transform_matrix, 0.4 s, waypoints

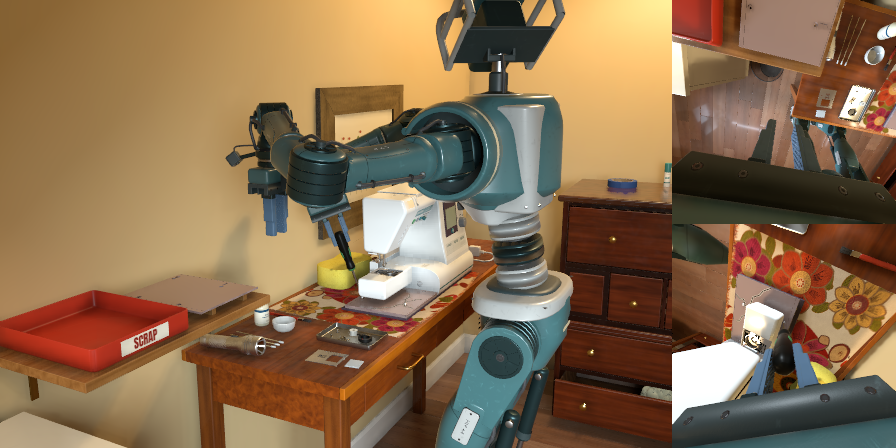R 507 -184 949, -28 -18 -94, 79 52 -33, 25. L 357 329 1098, 0 0 -100, -1 -100 0, 23. Base. Camera -393 1389 1382, 49 -85 -21, -87 -50 -2
right matrix: -0.546 0.791 -0.276 0.507 0.838 0.516 -0.179 -0.184 0.001 -0.329 -0.944 0.949; gripper: 0.025
left matrix: 1.000 -0.006 0.003 0.357 -0.006 -1.000 0.001 0.329 0.003 -0.001 -1.000 1.098; gripper: 0.023
base: 0.000 0.000 0.000

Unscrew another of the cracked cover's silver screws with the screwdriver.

right matrix: -0.961 0.062 -0.271 0.507 0.112 0.978 -0.175 -0.186 0.254 -0.198 -0.947 0.948; gripper: 0.000
left matrix: 1.000 -0.001 0.000 0.357 -0.001 -1.000 0.001 0.328 0.000 -0.001 -1.000 1.098
